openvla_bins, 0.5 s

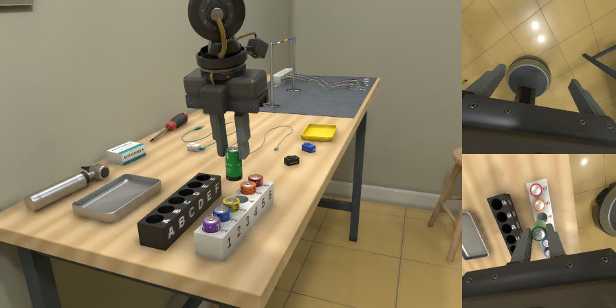R 3 -9 630, 11 87 49, 90 12 -41, 25. L 111 156 -77, 4 94 35, -36 -31 88, 110. Camera 342, -4 -94 -35

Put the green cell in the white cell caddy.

134 149 138 129 131 130 0 128 128 128 128 128 128 255
